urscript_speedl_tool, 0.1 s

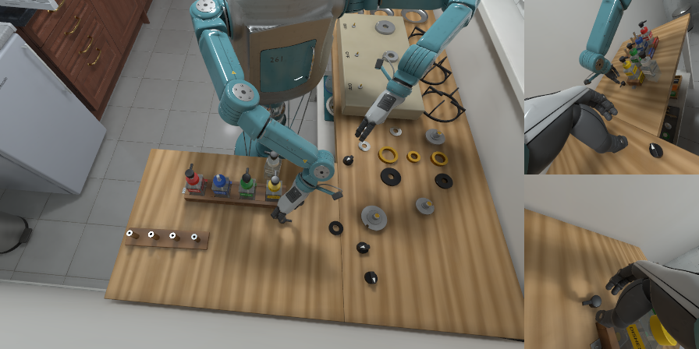R 90 814 249, 0 100 0, -83 0 -56, 42, tips 15 18 124, 24 75 125, 7 75 125. L 329 666 472, 0 100 0, 60 0 80, 42, tips 15 -18 125, 24 -75 125, 7 -75 126. Base. Camera 893, 1 90 43, 100 -1 0

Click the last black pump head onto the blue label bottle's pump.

speedl(in_tool([-0.003, 0.064, 0.090, 0.00, 0.00, 0.00]), a=5) # right
rq_move(145) # right
set_thumb([0.000, 0.000, 0.000]) # right
set_index([0.000, 0.000, 0.000]) # right
set_middle([0.000, 0.000, 0.000]) # right
speedl(in_tool([0.000, 0.000, 0.000, 0.00, 0.00, 0.00]), a=5) # left
rq_move(145) # left
set_thumb([0.000, 0.000, 0.000]) # left
set_index([0.000, 0.000, 0.000]) # left
set_middle([0.000, 0.000, 0.000]) # left
set_base([0.000, 0.000, 0.00])
